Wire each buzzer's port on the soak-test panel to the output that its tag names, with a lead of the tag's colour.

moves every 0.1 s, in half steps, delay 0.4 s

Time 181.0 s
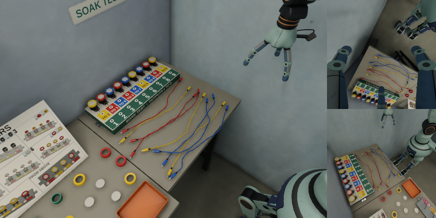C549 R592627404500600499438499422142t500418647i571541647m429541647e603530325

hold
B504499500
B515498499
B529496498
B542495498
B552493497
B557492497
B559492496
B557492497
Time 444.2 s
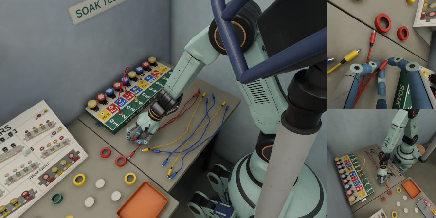C549 R465694369440579483439470573017t500488646i522512647m490507646e539567362

R502502501496500518500
hold
hold
R500498500
hold
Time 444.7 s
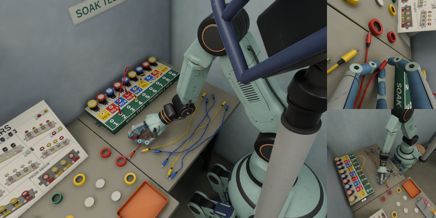C549 R465693370420556479450459576016t500488647i521512647m490506647e534573371

hold
Rt500501498i499500501m500501499
Rt500502496i492496501
Rt500503495m500501498
Rt500503495i492495500m501500498
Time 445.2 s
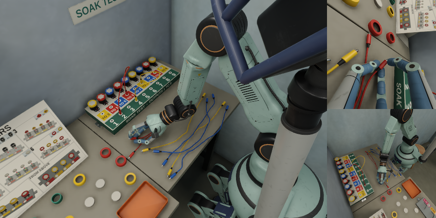C549 R465693370419555478451458576016t500487648i521512646m490505647e534574372

Rt500503497i491494498m502499497
Rt500503500i489493497m503498498
Rt500502503i488492495m503496499
hold
hold
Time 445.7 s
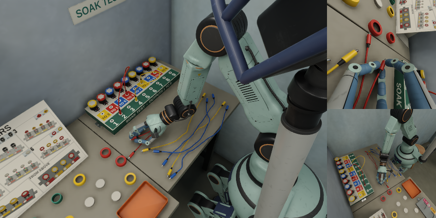C549 R465693370419555478451458576012t500489644i515509648m489507646e534574372

hold
hold
Rt500505498i496497498m504500499
R500498500t500510495i488493493m511496495
R500494500t500516492i482489488m517491490
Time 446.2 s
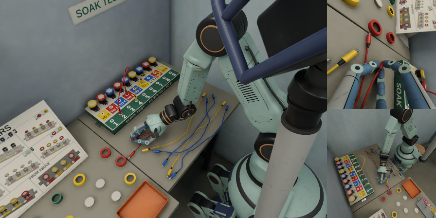C549 R465693370419555478451458576009t500488648i510506647m488505646e534574372

R500490500t500516491i479487485m519489487
R500484500
R500478500m518489488
R500472500
R500470500
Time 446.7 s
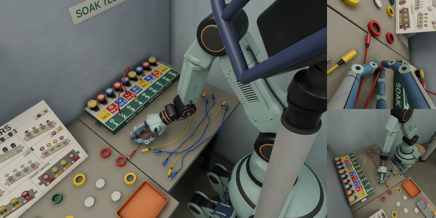C549 R465692370419555478451458576006t500490647i510506647m490506646e534574371

R500474500
R500482500
R500488500
R500492500
hold
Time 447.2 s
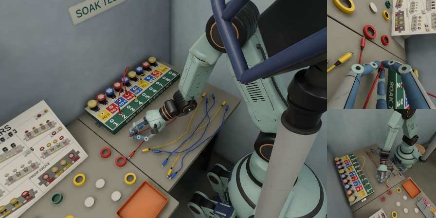C549 R465686370419555478451458576006t500490646i509506647m490506646e539569368

hold
hold
R500492500503496492500
R499482497508494484500t500514492i479488485m517489488
R499468497510492476500
R499456497512490470500
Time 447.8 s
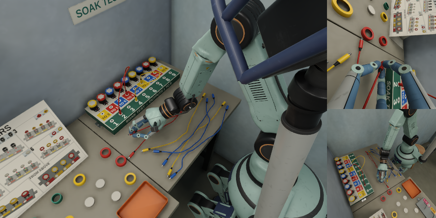C549 R465683370419555478451458576006t500490646i509506647m490506646e541567366

R497444501512492470500t500515491i478488484m519488487
R496434501512492470500
R492428504512492472500i478488485
R492426506512492472500t500515492
R487424508512492470500t500514492i479488486m518489488
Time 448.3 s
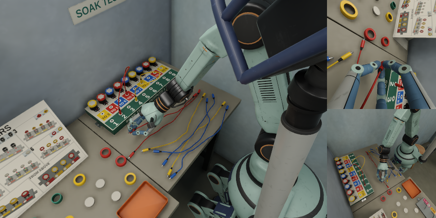C549 R465678369431569478440462570006t500490646i509506647m490505646e549561359

R478420516513492468500i480489486
R465426528514492467500
R451446538515492469500t500516491i477487484m520488486
R436466544515490469500t500518490i475486482m522487484
R426488549513490468500t500520488i473484478m525485481
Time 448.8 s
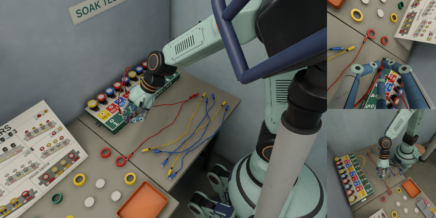C549 R463658370452586482426472561006t500490646i509506647m490505646e559555351

R426516549513492468500i473485479
R434542543515492469500
R449560531514490471500
R464576519514490471500
R480582510514492473500
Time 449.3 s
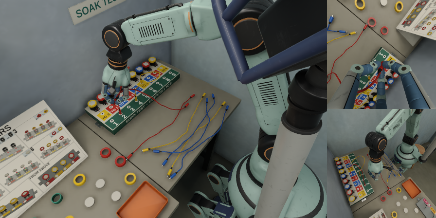C549 R449646381482598491415489551005t500490646i508506647m489505646e541564357

R487582502511492474500t500515492i479488485m519489487
R491570501509494480500t500514493i481488486m518490488
R495556502
R497540501
R500528500
